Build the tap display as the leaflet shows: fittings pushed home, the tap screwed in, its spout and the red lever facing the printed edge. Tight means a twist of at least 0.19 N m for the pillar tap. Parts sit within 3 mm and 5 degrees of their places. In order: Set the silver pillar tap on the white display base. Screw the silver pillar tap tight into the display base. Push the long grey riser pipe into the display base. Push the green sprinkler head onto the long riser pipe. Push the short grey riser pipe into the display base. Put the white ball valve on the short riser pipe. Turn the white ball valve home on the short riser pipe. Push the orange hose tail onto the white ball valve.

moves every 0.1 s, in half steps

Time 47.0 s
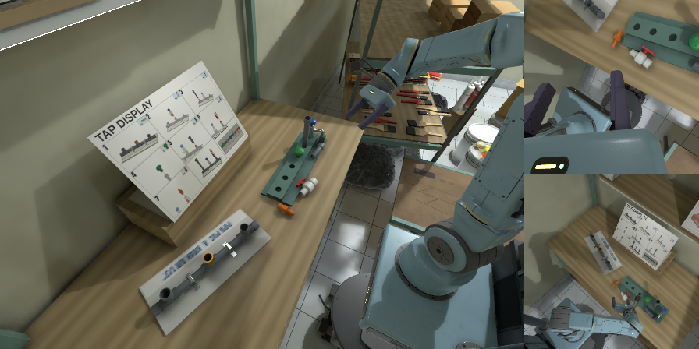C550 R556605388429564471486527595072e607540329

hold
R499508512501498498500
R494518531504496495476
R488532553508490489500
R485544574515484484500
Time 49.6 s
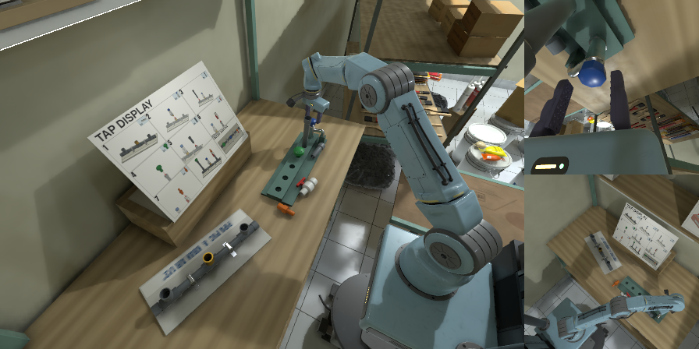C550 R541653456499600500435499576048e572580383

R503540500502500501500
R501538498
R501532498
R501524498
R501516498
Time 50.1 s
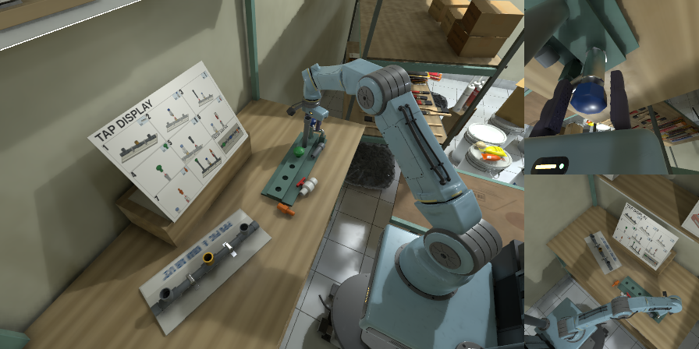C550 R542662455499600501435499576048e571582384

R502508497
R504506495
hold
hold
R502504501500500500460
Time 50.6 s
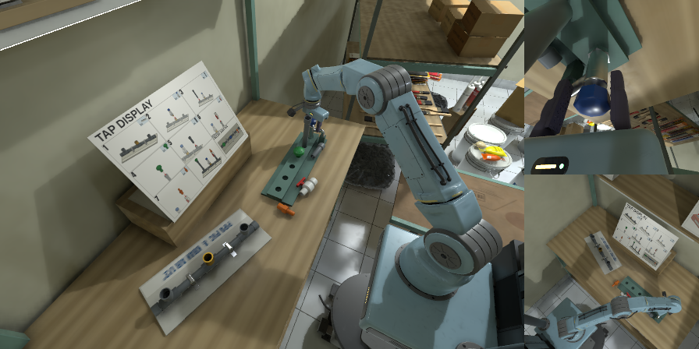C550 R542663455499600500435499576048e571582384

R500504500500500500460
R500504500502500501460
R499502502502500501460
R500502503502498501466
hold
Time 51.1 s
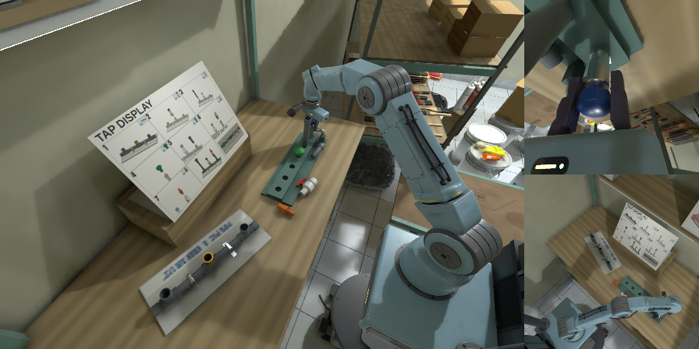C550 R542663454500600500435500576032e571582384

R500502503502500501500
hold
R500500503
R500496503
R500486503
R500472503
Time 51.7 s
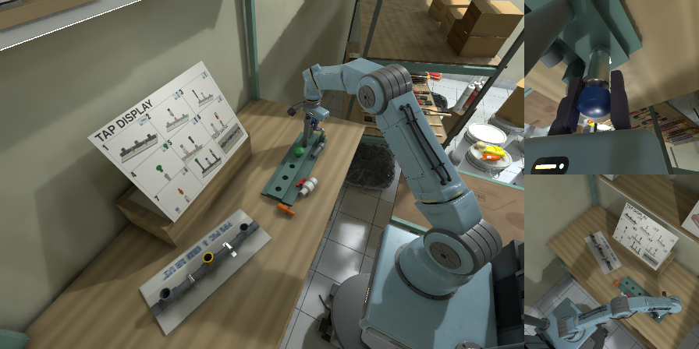C550 R542661454499600500435499576032e572582384

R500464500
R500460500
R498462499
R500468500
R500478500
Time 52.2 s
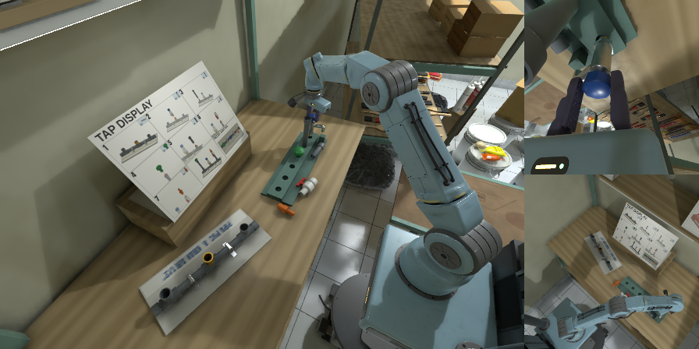C550 R542652455499600501435499576033e572578382

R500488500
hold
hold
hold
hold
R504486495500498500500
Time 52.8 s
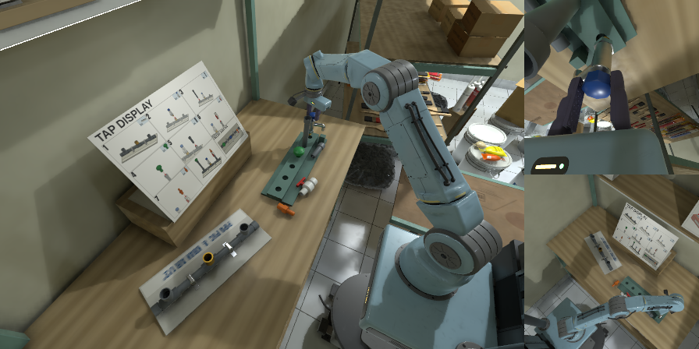C550 R542650455499600501435499576032e573578381

R510474487500496500500
R523468470500490500500
R533470452500484500500
R537470437500480500500e539436451
R532470427498476499500
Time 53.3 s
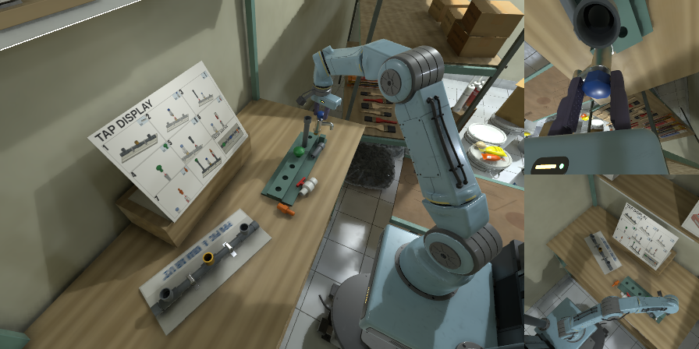C550 R548644447499600501428498570032e579566373

R512472417498470499500
R484474408500464500500
R459476402501458498500
R444478398500452497500
R434480401498448499500
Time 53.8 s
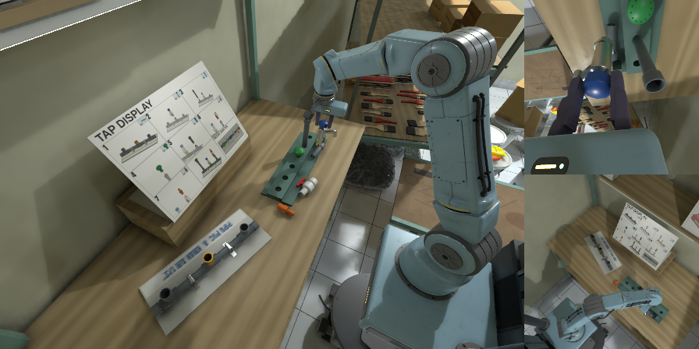C550 R543636419499600501407499537032e583553355

R429482405500446500500
R426484405500444500500
R422484404501440498500
R424484408501440498500
R422484407500438500500
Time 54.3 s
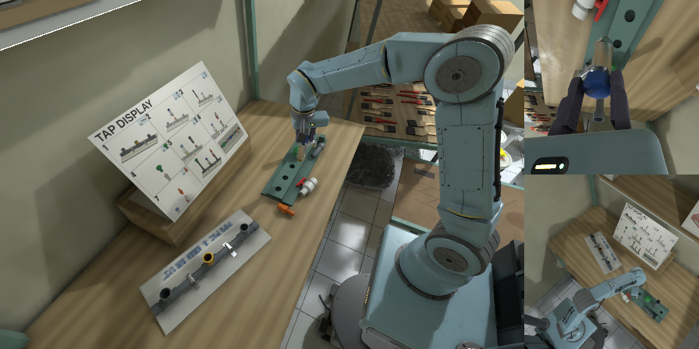C550 R525632395499600501401500489032e580549344

R424484408500438500500
R424484408500436500500
R424486408500438500500e477506488
R424486408500438500500e472508491
R424484408501440498500e466510489
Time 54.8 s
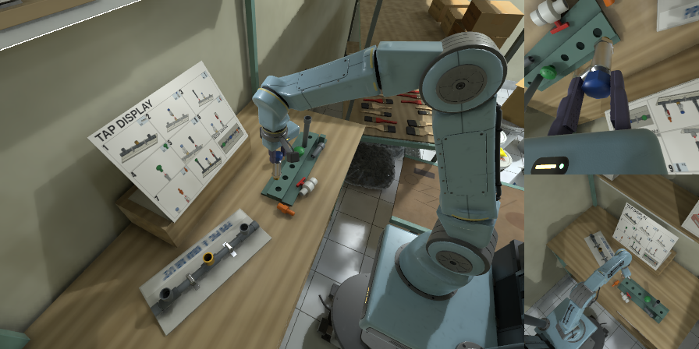C550 R502628368499600501428500430032e574549339

R422484407502440501500
R422486407502440501500
R425488407500442500500
R422490404500446500500
R423494405500450500500
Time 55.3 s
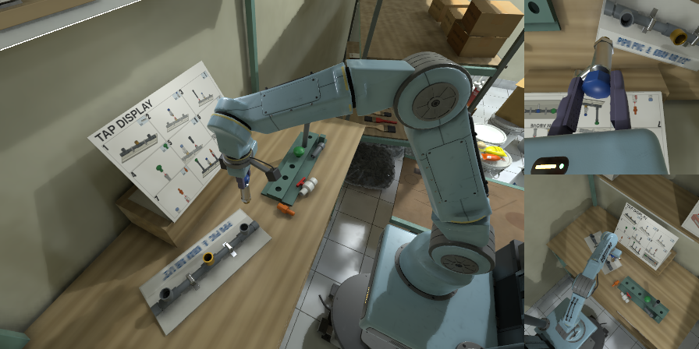C550 R481624341499600501476501403032e561555335

R425500407500452500500
R425508407502454501500
R433524413502460501500
R441538421500468500500
R454550438500474500500
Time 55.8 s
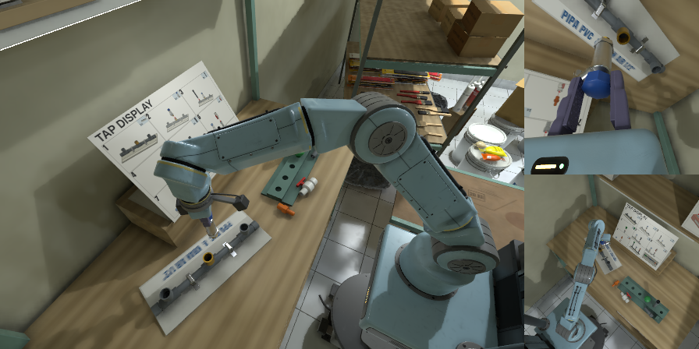C550 R461629317499600501517502401032e542567327

R466554455502480501500
R482550477502490501500
R493542492
R500522500
R502506501500500500500
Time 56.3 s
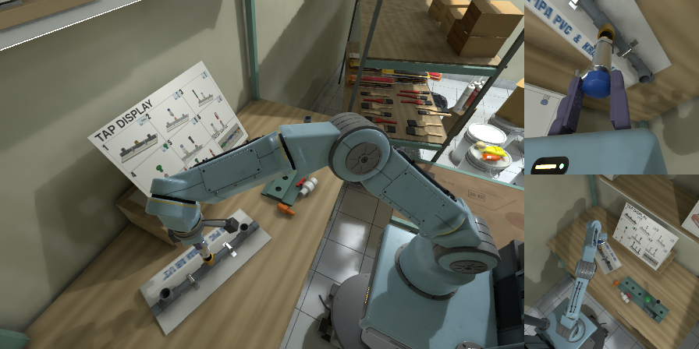C550 R457641311498600502526502403032e536573325

hold
hold
hold
R501500498
R502502497500500503500
R504504495502498504500
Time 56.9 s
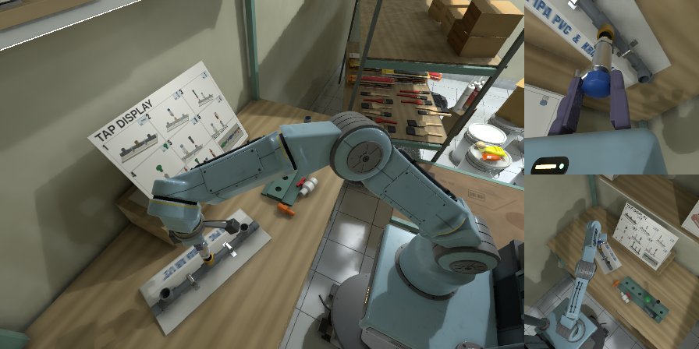C550 R457641310497600502526503404032e537573325

R505506496505498504500
R504510498
R500510500e500504507
R499510502
R500510500
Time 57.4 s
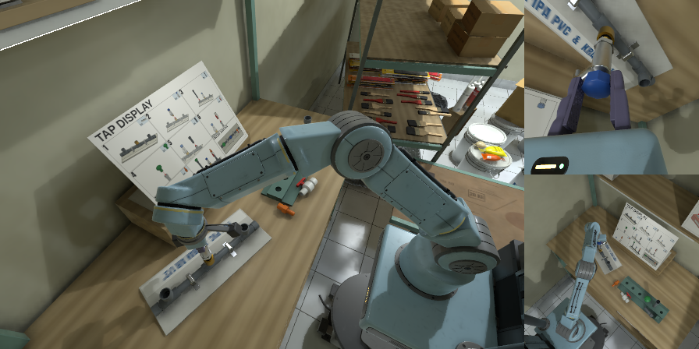C550 R458644310496600504527505404032e537573325

R501510498
R500508500
R499508502
R500506500
R500500500
hold
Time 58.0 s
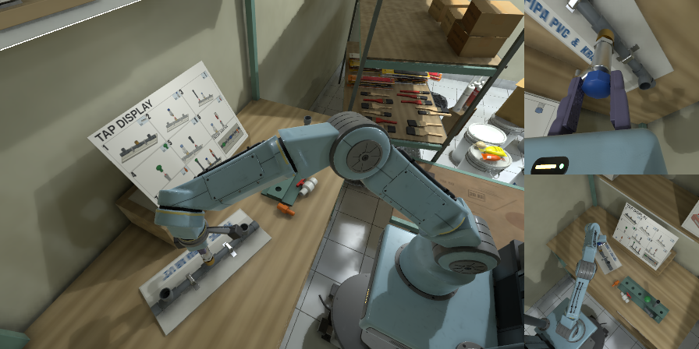C550 R458645310496600504527505404032e537573326

hold
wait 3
R498500499500504500500
R496500499499522502500
R494500498498544503500
R488500499496570505500
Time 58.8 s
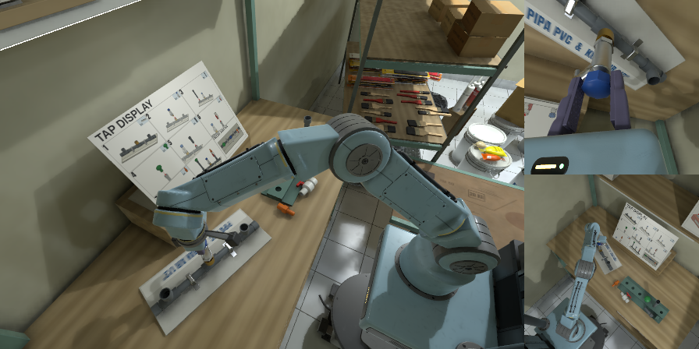C550 R457645310496600504510505401032e536573324

R487498500495592504500
R485498504494604505500
R485498506492608507500
R487498510492608507500
R489498512492608507500
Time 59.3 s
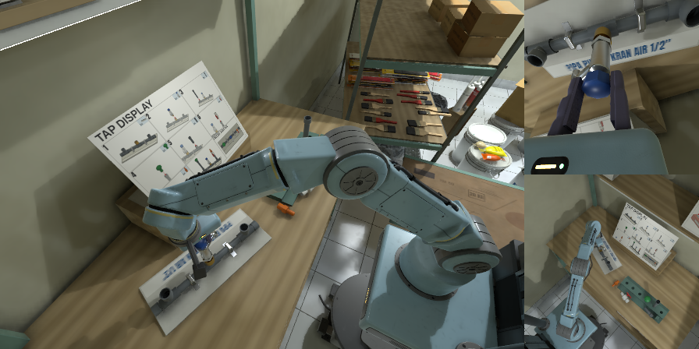C550 R453645310497600505424501435032e534575317

R492498514491610508500e499500494
R495498516493612510500e501498496
R498498516494610508500e503496490
R502498517495608506500e505492486
R505498516495612506500e508490486
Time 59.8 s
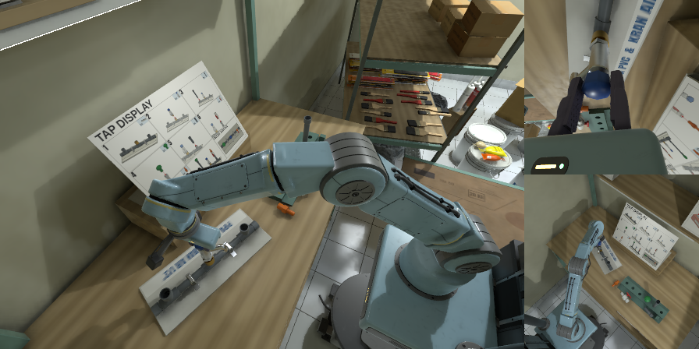C550 R452645315497600504410496543032e533576314

R509498514497612508500
R512498511497604508500
R511498508498594506500
R511498506498580506500
R510498503499562504500
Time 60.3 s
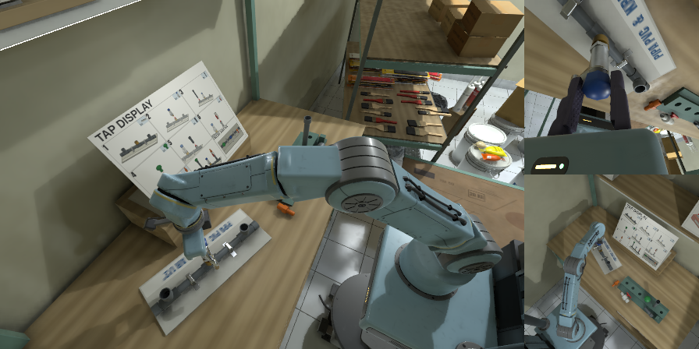C550 R454646317496600504477495597032e535574308

R507500500498540503510
R506500499499516502509
hold
R502500497500500500500
R501500498
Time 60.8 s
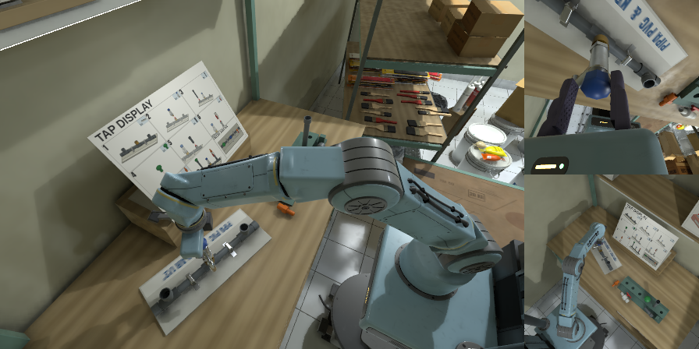C550 R455645318495600504490495599041e536573307

R500500500
R506500502
R519502504
R531502506
R539500504
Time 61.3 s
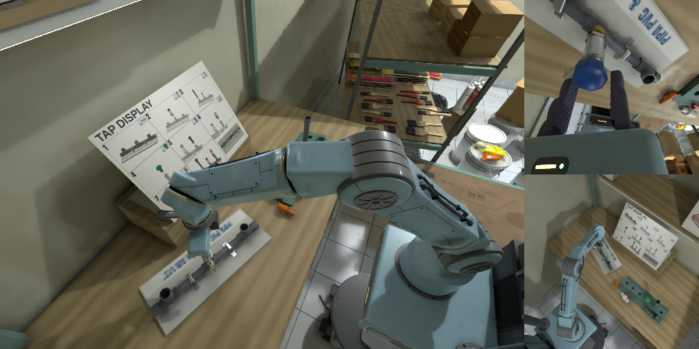C550 R460646319495600504489496599041e538570307

R535504503497498498460
R528506503493498492500
R519516494492500491500
R514530478
R509540464
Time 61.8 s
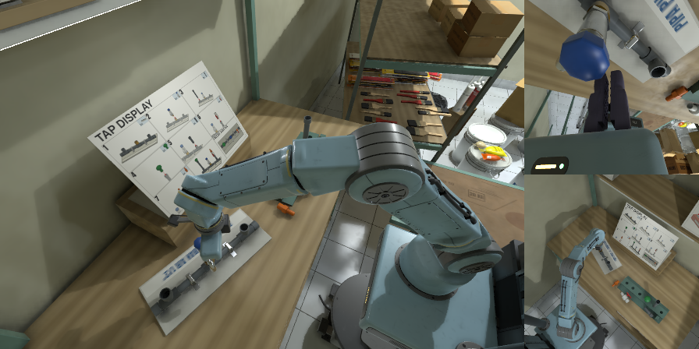C550 R466649317499600499488501599004e541567308

R502540457
R499530464
hold
hold
hold
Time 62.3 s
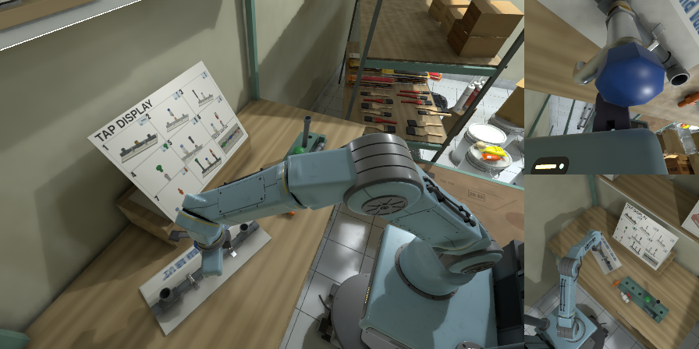C550 R466656310500600499488501599000e539569304

hold
R492500487
R480500473
R459500465501500498500
R441500469
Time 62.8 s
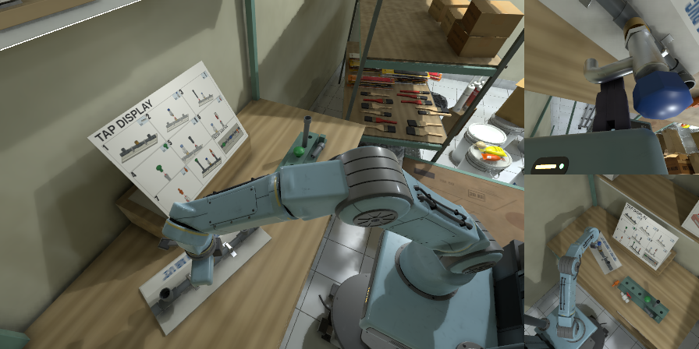C550 R460655304500600500489500599000e536573302

R431502489
R431502516
R443502547
R461502566
R492500574e493508547
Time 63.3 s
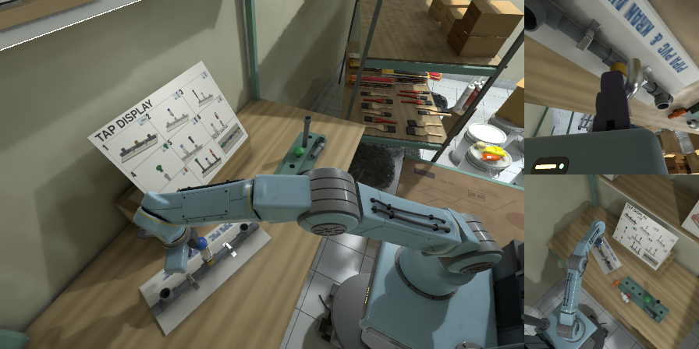C550 R445656312501600500489500599000e525588306

R522500571
R548500556
R565500533
R574500505
R571498478
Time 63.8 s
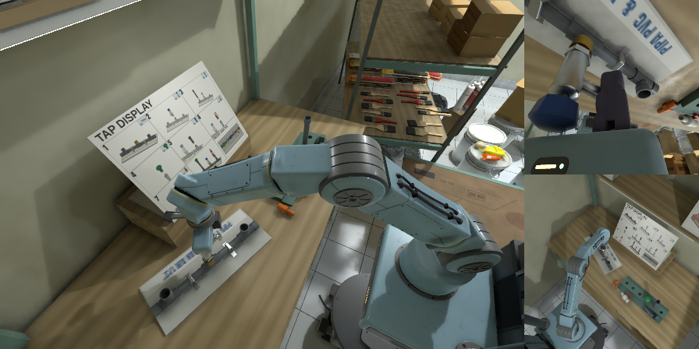C550 R460656323500600500489500599000e533575312

R555500449
R531500431
R501500426
R475500429
R449502447
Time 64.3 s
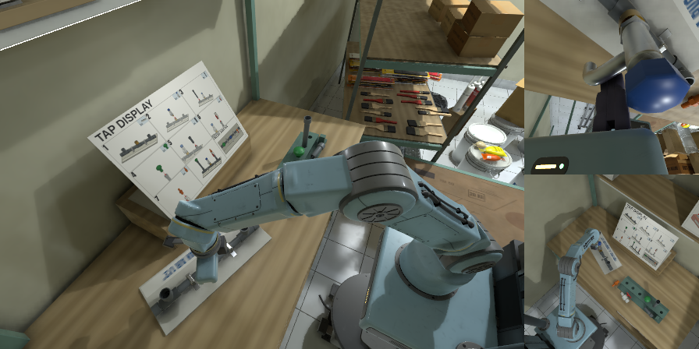C550 R462656305500600500488500599000e538571303

R433502470
R426502502
R430502527
R449502555
R472500571
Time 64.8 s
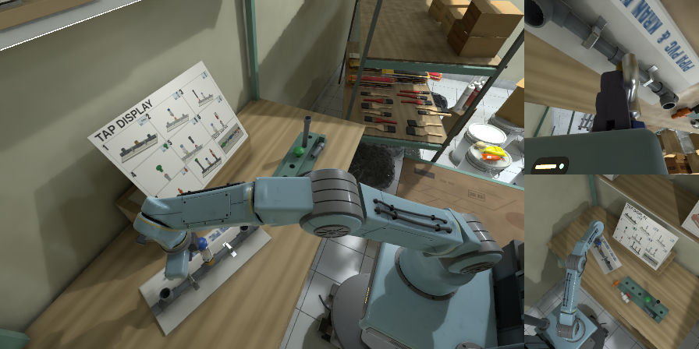C550 R446656311501600500489500599000e525587305

R504500575e502494544
R530500570e520466540
R556500549e538444523
R570500523e547434507
R575498493e550436493
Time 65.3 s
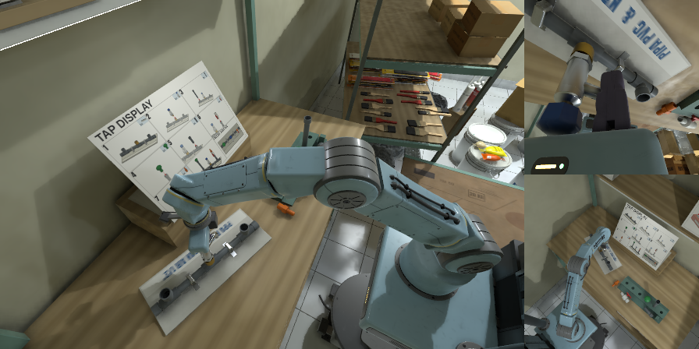C550 R458656324500600500489500599000e532577313

R567498467e546446479
R547500440e533464470
R521500428
R491502426
R465500434
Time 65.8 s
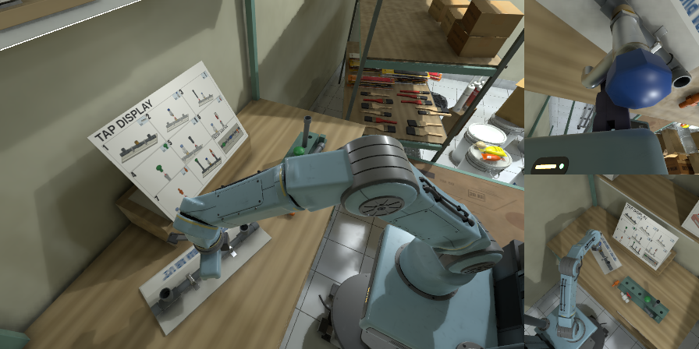C550 R464656307500600500488500599000e538570305

R441502456
R429502482
R428502513
R436502539
R459502562
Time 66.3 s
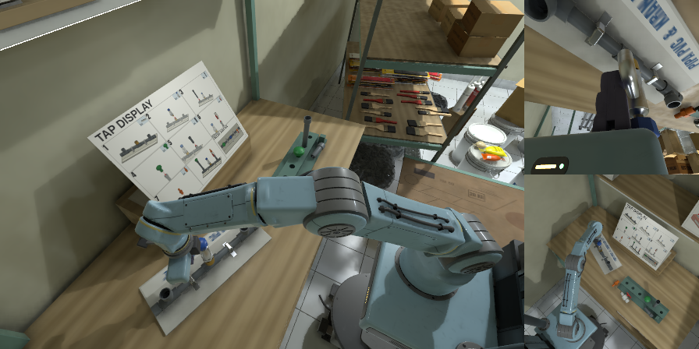C550 R446657309501600500489500599000e526585304

R483502572
R513500572
R539500564
R562498541
R573500512
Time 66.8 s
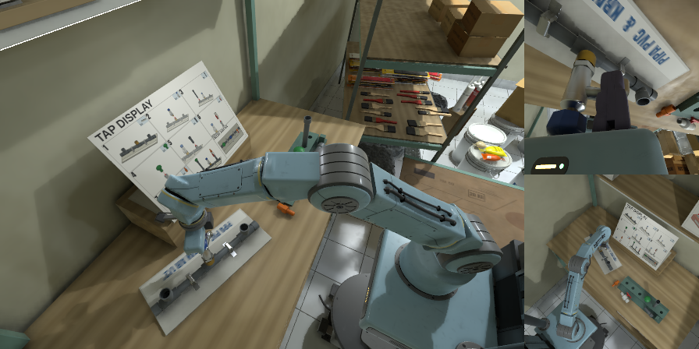C550 R453657324500600500488500599000e530580312

R573500482e550438493
R559498457
R537500437
R512500424
R481500428
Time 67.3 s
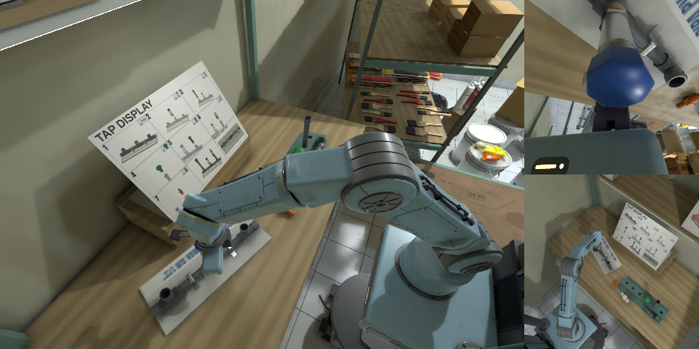C550 R466657312500600500488500599000e539569306

R454500441
R433502465
R426502489
R434502515
R450502533
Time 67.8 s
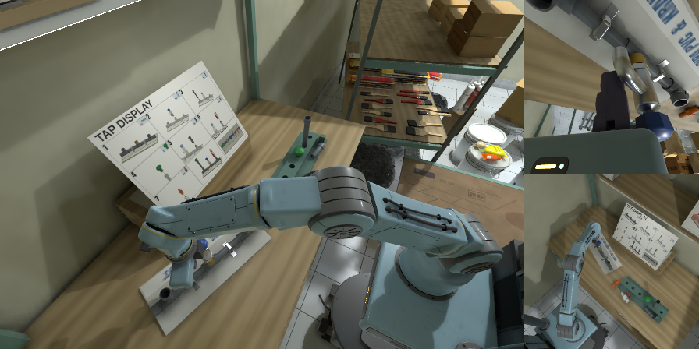C550 R449657306501600500489500599000e528583303

R470500540
R481500538
R492502534
R498502526
R501500518
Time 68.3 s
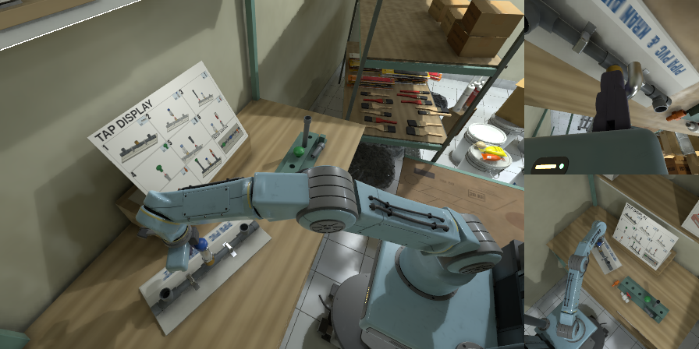C550 R445657314500600499489501599000e524588308

R501500516
hold
R500500507
hold
hold
R502500511
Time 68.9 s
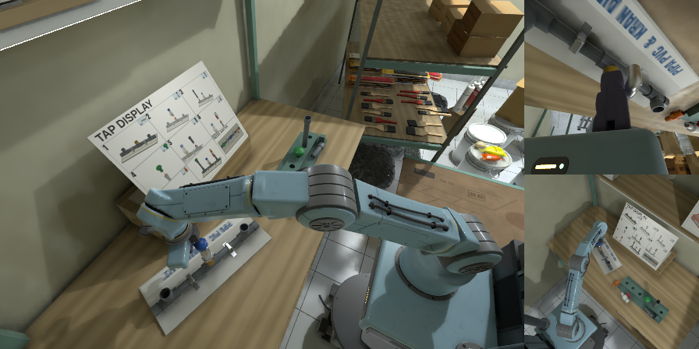C550 R445657315500600499489501599000e524588309

R504500515
R504500515
R504500515
R502500517
hold
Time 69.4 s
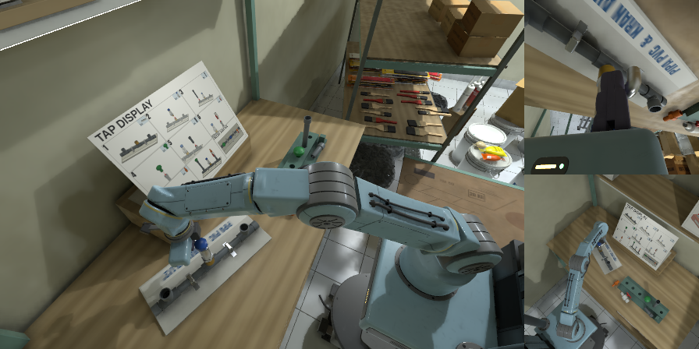C550 R446657317500600499488501599000e525588310

R502500514
hold
hold
hold
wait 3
R499500502
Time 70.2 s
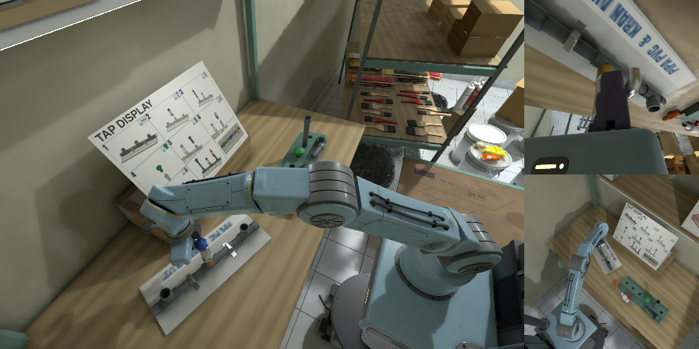C550 R446657317500600499488501599000e525587310

R496496495
R496476495
R501454496
R508442503
R517442510499502502500
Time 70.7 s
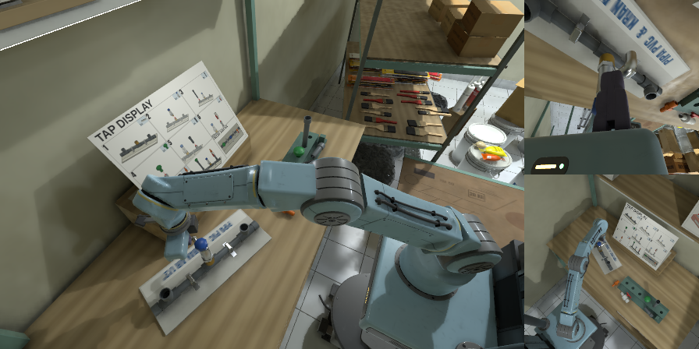C550 R447647317500600500489500599000e526585309

R538446529498504503500
R563450547495504504500e560420530
R582458561494508505500e577412537
R591468568494510508540
R595472573493512510540
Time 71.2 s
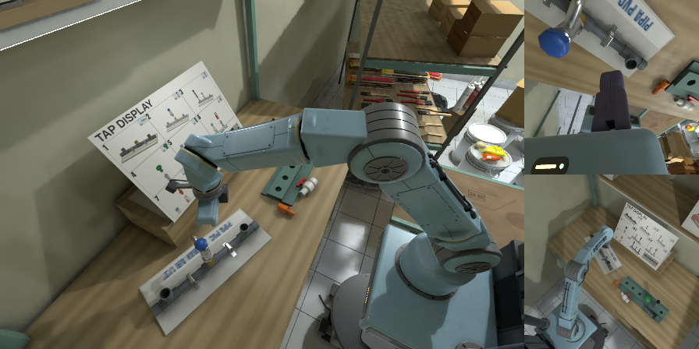C550 R464637330495600496494504600000e544564316

R593476579492514511540
R588480583493516512535
R587480587496520515500
R583482589498522516500
R581484593500524517500
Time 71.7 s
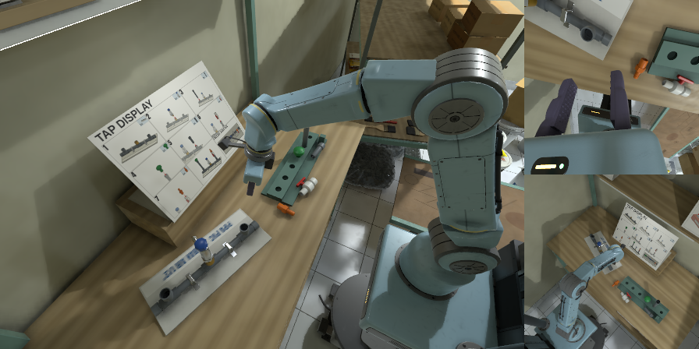C550 R489631353480598493510509599043e566550324

R577486597502526517500
R576486599505528516500
R573486602505530516500
R572486604508532516500
R572490604511534516500
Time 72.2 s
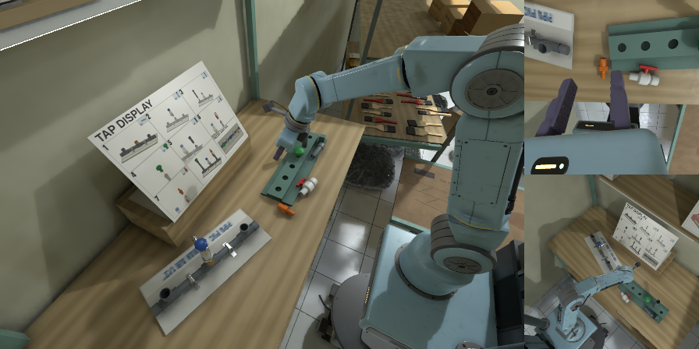C550 R511627384463592507538508592043e581544328

R574490605512536514500
R574492608513534510500
R573496607514534508500
R573500607512534507500
R573502607512532504500
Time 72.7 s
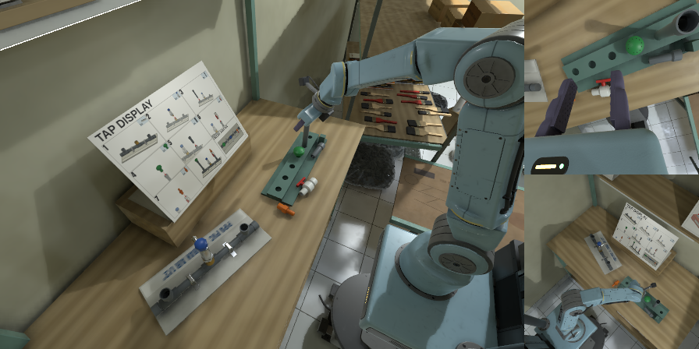C550 R532625414461587531566503575043e586544333

R568510606510528503500e499512542
R561516598510526503500e496516549
R548520583509520502500
R532528564506514499500
R513534540
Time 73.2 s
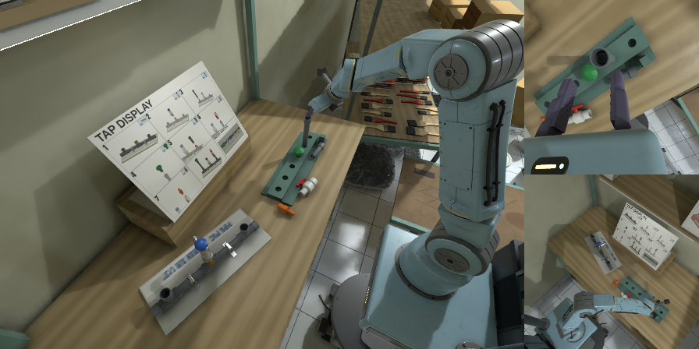C550 R545630435467584543579499562043e584548345

R497534520502502501500
R494520508
hold
R501500498
hold
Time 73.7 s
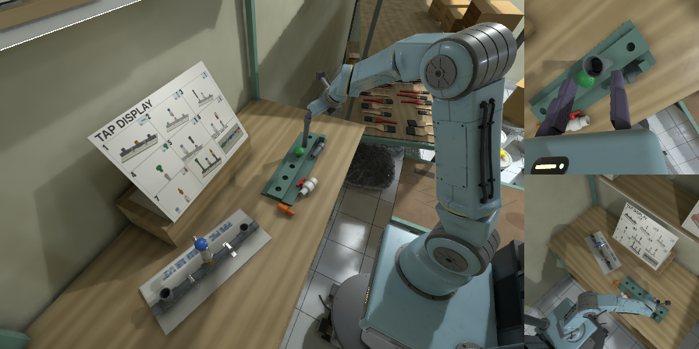C550 R544635438467583544579499561043e583550349

R500500500
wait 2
R495510504498502499500
R490522507
R486532509
R487534510500502500500
